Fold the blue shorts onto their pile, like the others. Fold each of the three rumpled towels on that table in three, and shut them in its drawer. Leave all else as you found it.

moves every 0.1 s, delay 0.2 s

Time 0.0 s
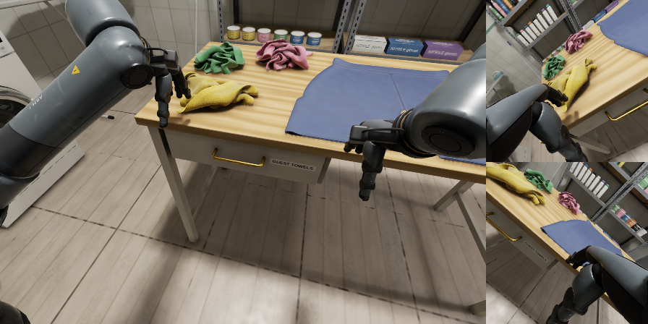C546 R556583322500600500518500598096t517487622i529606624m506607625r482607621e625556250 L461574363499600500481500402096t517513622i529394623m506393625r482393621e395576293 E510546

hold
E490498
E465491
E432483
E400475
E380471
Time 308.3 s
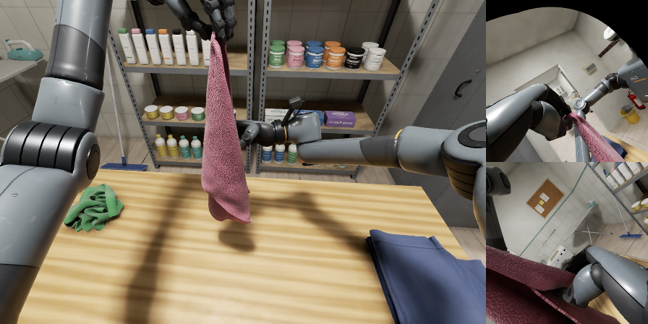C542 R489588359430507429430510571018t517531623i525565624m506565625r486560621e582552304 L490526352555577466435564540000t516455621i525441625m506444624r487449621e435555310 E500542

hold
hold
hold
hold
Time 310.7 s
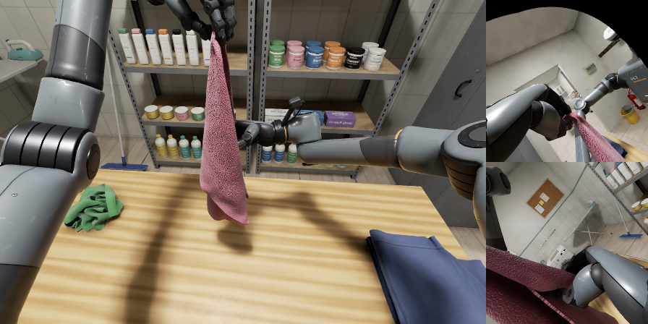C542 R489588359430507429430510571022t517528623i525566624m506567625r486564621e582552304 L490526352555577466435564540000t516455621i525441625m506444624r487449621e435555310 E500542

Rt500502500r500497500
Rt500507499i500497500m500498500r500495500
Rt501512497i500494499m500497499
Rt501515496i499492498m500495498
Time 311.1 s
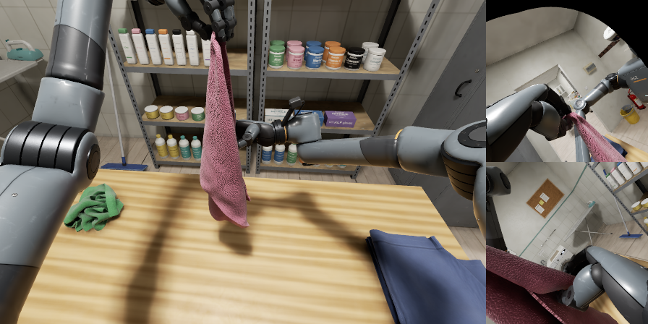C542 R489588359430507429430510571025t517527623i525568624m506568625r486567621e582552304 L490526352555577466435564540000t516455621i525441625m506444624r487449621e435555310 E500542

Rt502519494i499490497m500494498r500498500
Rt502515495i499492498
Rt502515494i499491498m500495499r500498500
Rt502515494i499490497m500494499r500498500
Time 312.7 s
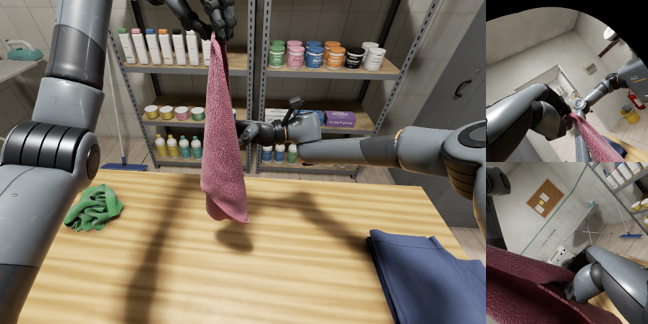C542 R489588359430507429430511571001t518542621i525560624m506560624r487556621e582552304 L490526352555577466435564540000t516455621i525441625m506444624r487449621e435555310 E500542

Rt503522490m500492497
Rr500499500
hold
Ri499484494
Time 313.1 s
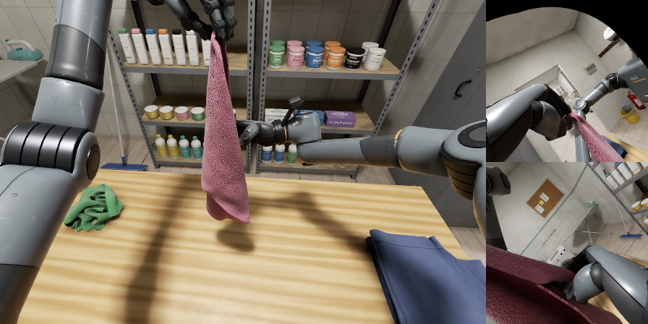C542 R489588359430507429430511571001t518542621i525560624m506559624r487555621e582552304 L490526352555577466435564540000t516455621i525441625m506444624r487449621e435555310 E500542

Rr500499500
hold
R502499499500503500500 L499500500500499500500e495500499
R505498499500507500500m500491496 L498500501500497500500e489500498
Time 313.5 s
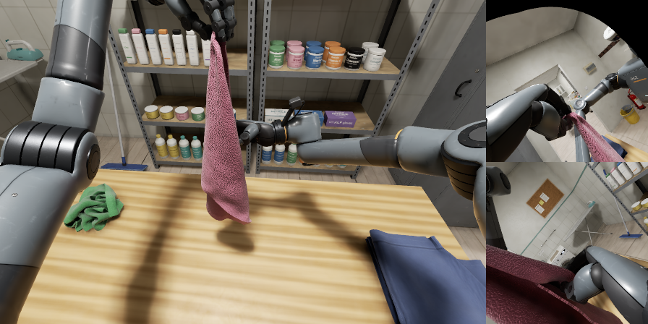C542 R489588359430507429430510571001t518542621i525560624m506559624r487554621e582552304 L490526352555577466435564540000t516455621i525441625m506444624r487449621e435555310 E500542

R507497499500510500500 L498499501500496500500e488501497
R509497500501512500500 L497499501500495500500e489502498
R511497500500514500500 L497500502500493500500
R512496500500516500500 L497499502500493500500
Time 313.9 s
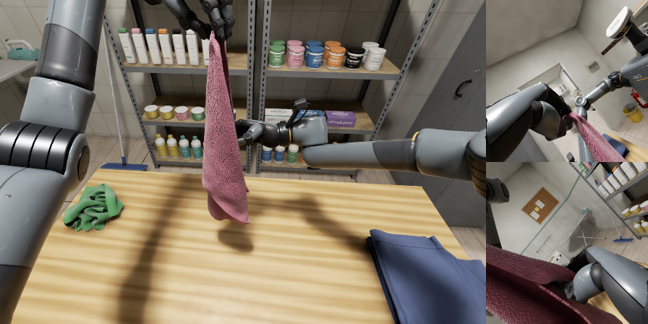C543 R491587359422507438439511578001t518542621i525560625m506559624r487554621e588551302 L489525352556577469433564537000t516455621i525441625m506444624r487449621e432555309 E500542

R512496500500517501500 L496499503500493500500
R511496499500517501500i499483493 L496500503500492500500
R511496499500516500500 L496501502500492500500
R511496500500516499500t503522490 L496500502500492500500
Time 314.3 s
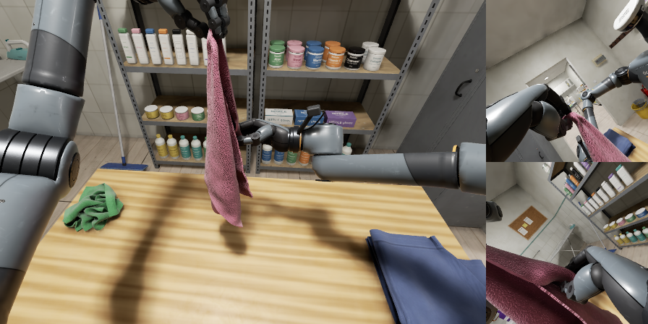C543 R496585360409507458459510591001t518543621i525561625m506559624r487554621e600551294 L488525354559577475429564530000t516455621i525441625m506444624r487449621e427557308 E500542

R511496500499517499500 L496500503500490500500
R509496499499516499500 L496500503500490500500
R508496498499514499500 L497500502500490500500
R509496499499513499500 L497500502500491501500
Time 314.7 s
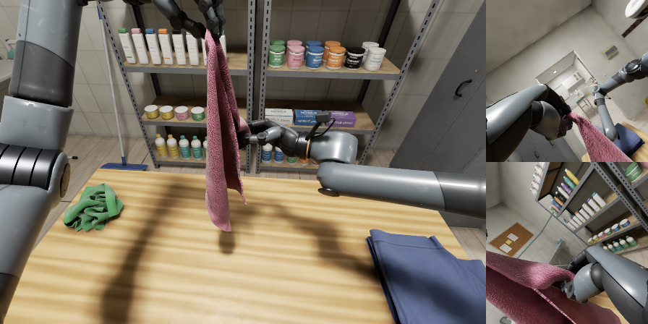C543 R500584360402508482483511598000t518544621i525561625m506560625r487554621e611559283 L487526355562577483426564520000t516455621i525441625m506444624r487449621e423561306 E500542

R513495501499515499500 L497501502500491501500
R515495502499517500500 L497501503500489500500
R514495502499517500500 L496501503500489500500e492511494
R512494502498517500500 L496501502500489501500e493509495
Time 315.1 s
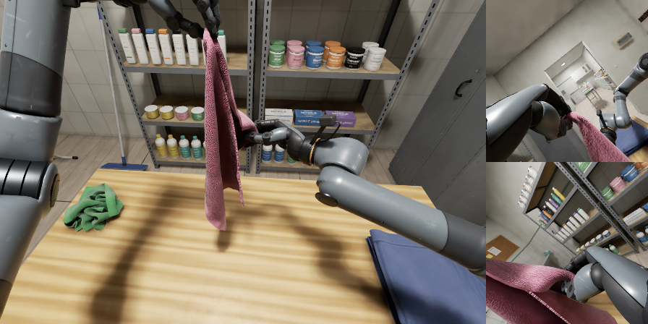C542 R503583360401510499500513599000t518544621i525561625m506560625r487554621e612585271 L485526357563577491423563510000t516455621i525441625m506445624r487449621e418565304 E500542

R511493501498517499500 L497501503500488501500
R511493501497517499500 L497502503500488500500
R511492501497516500500t503520490 L497502503500488500500
R510492501497516500500 L497502503500488501500
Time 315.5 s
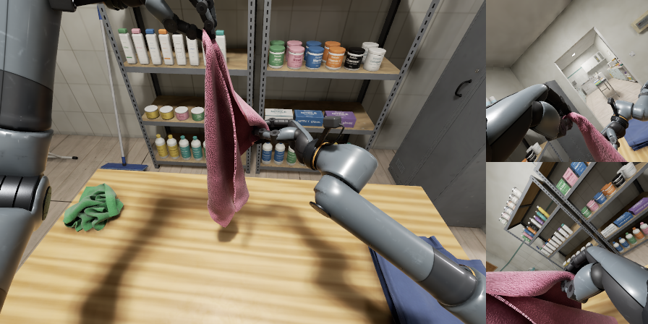C542 R510580362405513527529515594000t518545621i525561625m506561625r487554621e603603262 L484527359563578504422563495000t516455621i525442625m506445624r487449621e414569301 E500542

R510492501497516499500 L498503503500488501500
R509491500497516498500 L498503504500488501500
R509490501499513496500 L498503504500489500500
R509490502500508493500 L498503504500489500500
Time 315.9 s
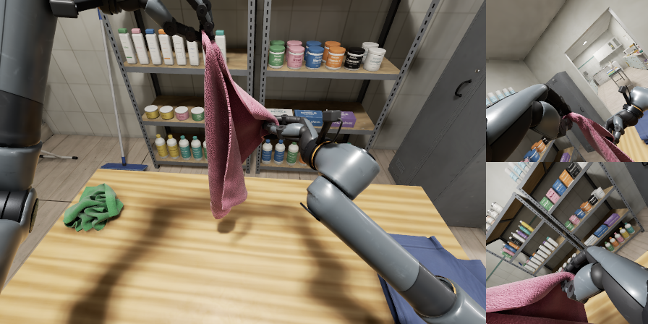C542 R516577363414516549551519584000t517545620i525562625m506561625r487554621e595611260 L483528361560579515424562480000t516455621i525442625m506445624r487449621e409572298 E500542

R510491503501503489500i498481493 L499503504500489501500
R511490503502499486500 L500503503500489501500
R511490502502497484500 L500504503500489501500
R511489502502497484500 L499504503500489500500
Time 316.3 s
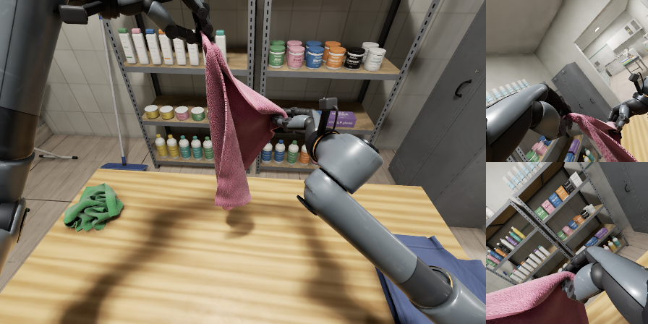C542 R520573364422526557561511578000t517545620i525562625m506561626r487554621e594610264 L482529363556579525428561468000t515455621i525442625m506445624r487449621e406574295 E500542

R510489503503497484500e519476509 L499504504500489500500
R509489503503497484500r500499500 L499504504500489501500
R509489503502497484500 L500505504500489501500
R510488503502497484500 L501505504500489500500
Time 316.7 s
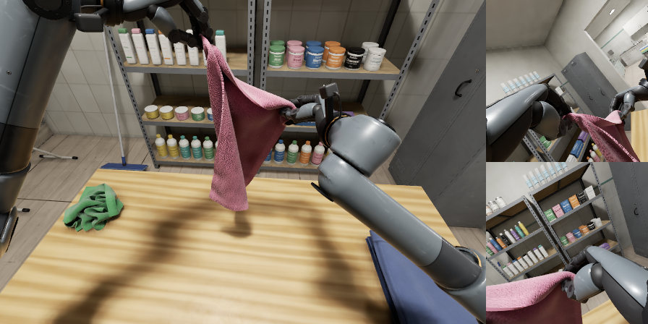C542 R525569366428543555558494581000t518545620i525562625m506561625r487554621e602601268 L481531365551579534434561456000t515455621i525442625m506445624r487449621e403575293 E500542

R509488502502497484500 L502506504499490500500
R509488502502497484500 L502505504499490500500
R509488503503497484500 L501505504500489501500
R508488503503497484500 L501506504500489501500
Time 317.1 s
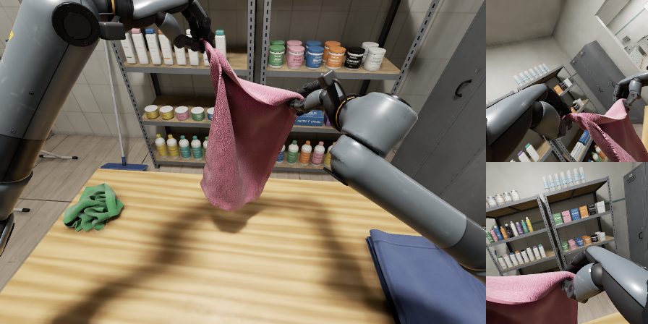C542 R530565367438558553551478583000t518545620i525562625m506561625r487553621e608591272 L482534367544580540442560445000t515455621i524442625m506445624r487449621e401576291 E500542

R508487503502497484500e510475504 L502506504500489500500
R508487503502497484500 L503506504500490500500
R508487503503497484500 L503507505499490501500
R507488502503497484500 L503507505499489501500
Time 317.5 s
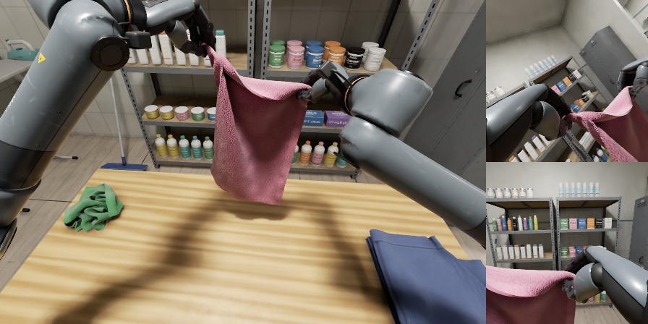C542 R534560368451569553540464584000t518545620i525562625m506561625r487553621e612581274 L482536370537580547452560436000t515455621i524442625m506445624r487449621e402577291 E500542

R507488502502497484500 L503506505500490500500
R507488503502497485500 L503507504500490500500
R506487503503497485500 L503507504499490501500
R506486503503497484500 L504507505499490501500
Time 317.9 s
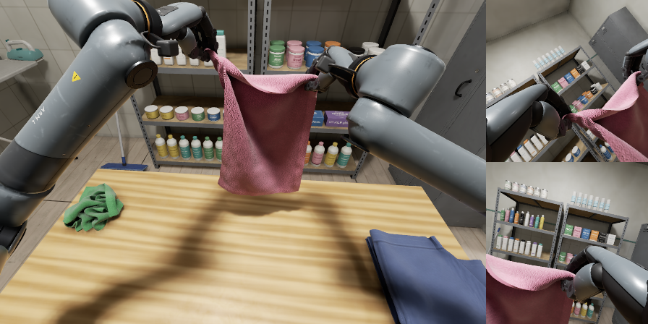C542 R537556369465577553527454584000t518545620i525562625m506561625r487553621e614572275 L483539372529581551461559429000t515455621i524442625m506445624r487449621e404577293 E500542

R506487502502497484500 L504507505500490500500
R506488502502497484500 L504507505500491500500
R505489502502497486500 L504507505499491500500
R504490502502497488500e500485502 L504507504499492500500
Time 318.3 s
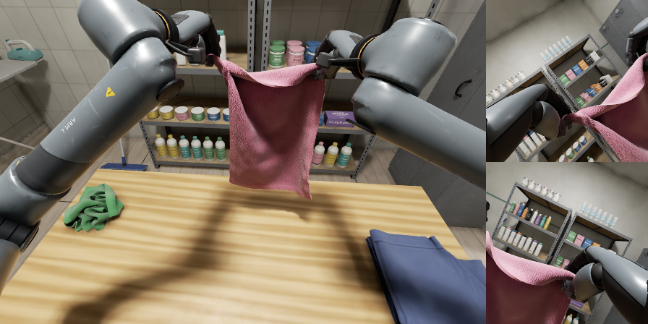C542 R541550371483582555509446584000t518545620i525562625m506561625r487553621e615565277 L484543375520581555473558423000t515455621i524442624m506445624r487449621e407578295 E500542

R504492502502498490500 L503505503500494501500
R502494501502499493500 L502502502500496501500
R501497500m500489495 L501501501
R500498500500499499500
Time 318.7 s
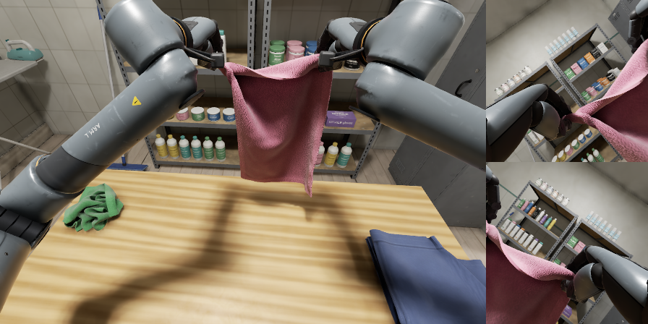C542 R543546372496582557496443582000t519545620i525562625m506561625r487553621e615559277 L485545376513582556481557420000t515455621i524442624m506445624r487449621e411578297 E500542

hold
hold
hold
hold
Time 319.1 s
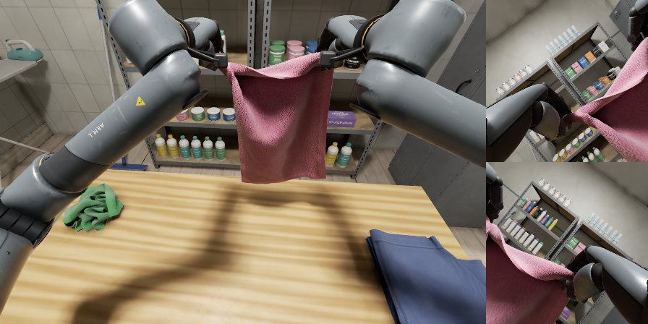C542 R543545372497582557495443582000t519545620i525562625m506561625r487553621e615558278 L486545377513582556482557420000t515455621i524442624m506445624r487449621e411578297 E500542

hold
hold
hold
hold
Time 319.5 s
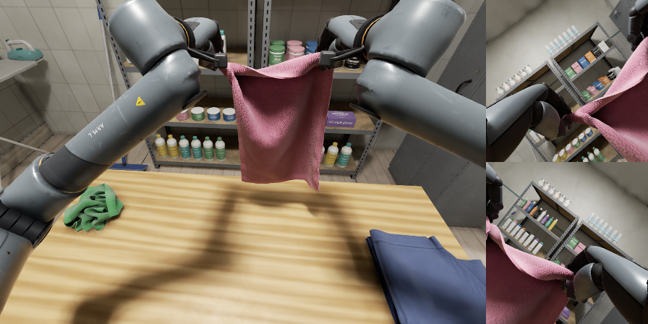C542 R543545372497582557495443582000t519545620i525562625m506561625r487553621e615558278 L486545377513582556482557420000t515455621i524442624m506445624r487449621e411578297 E500542

hold
hold
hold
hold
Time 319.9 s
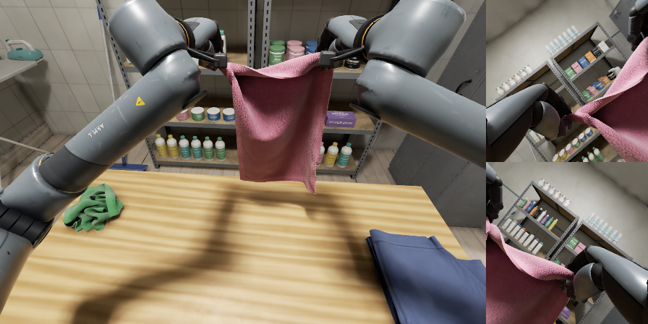C542 R543545372497582557495443582000t519545620i525562625m506561625r487553621e615558277 L486545377513582556482557420000t515455621i524442624m506445624r487449621e411578297 E500542

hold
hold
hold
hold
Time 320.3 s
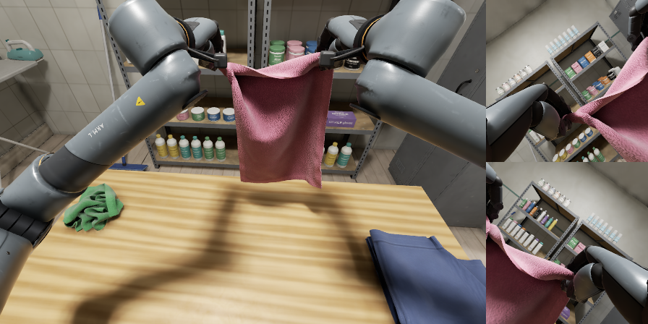C542 R543545372497582557495443582000t519545620i525562625m506561625r487553621e615558278 L486545377513582556482557420000t515455621i524442624m506445624r487449621e411578297 E500542

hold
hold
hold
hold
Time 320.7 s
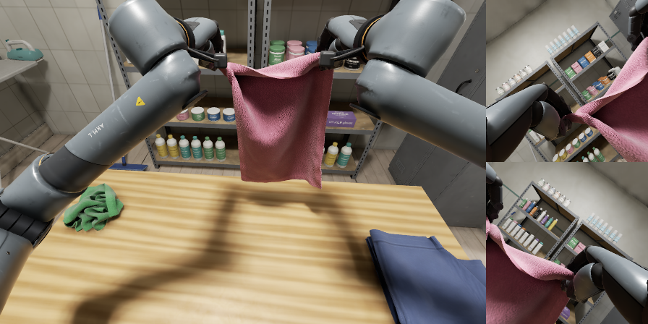C542 R543545372497582557495443582000t519545620i525562625m506561625r487553621e615558278 L486545377513582556482557420000t515455621i524442624m506445624r487449621e411578297 E500542

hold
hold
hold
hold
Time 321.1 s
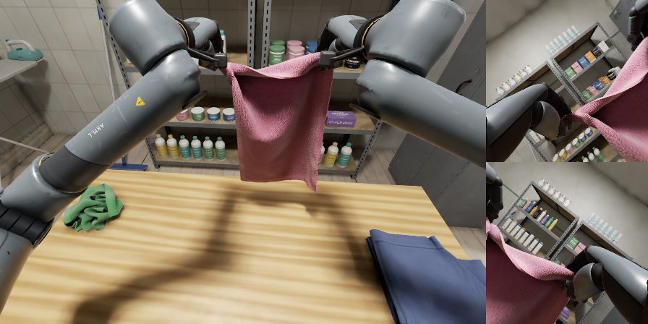C542 R543545372497582557495443582000t519545620i525562625m506561625r487553621e615558278 L486545377513582556482557420000t515455621i524442624m506445624r487449621e411578297 E500542

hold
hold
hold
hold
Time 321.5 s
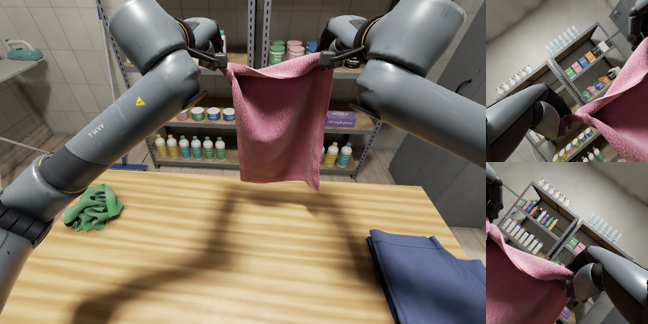C542 R543545372497582557495443582000t519545620i525562625m506561625r487553621e615558278 L486545377513582556482557420000t515455621i524442624m506445624r487449621e411578297 E500542

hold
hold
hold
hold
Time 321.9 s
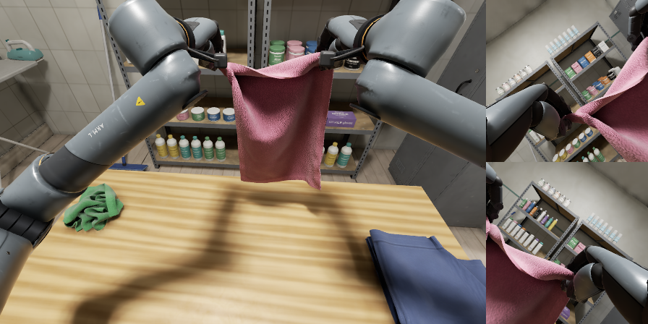C542 R543545372497582557495443582000t519545620i525562625m506561625r487553621e615558278 L486545377513582556482557420000t515455621i524442624m506445624r487449621e411578297 E500542

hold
R500501503500501499500 L500500502502499500500
R500502507 L500501506505499500500
R500504512500501498500 L500502511508499501500
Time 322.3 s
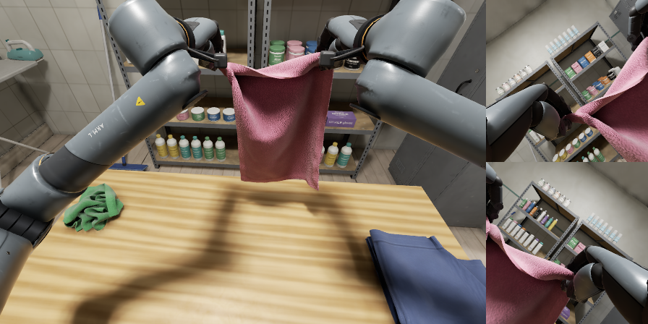C542 R543545372497582557495443582000t519545620i525562625m506561625r487553621e615558278 L486545377513582556482558420000t515455621i524442624m506445624r487449621e411578297 E500542

R500507516 L501502515511499502500e498505497
R500508520501501497500 L501502518514498502500e499507496
R500509521501501497500 L500503520515498502500
R500510522501501497500 L501504521516499501500
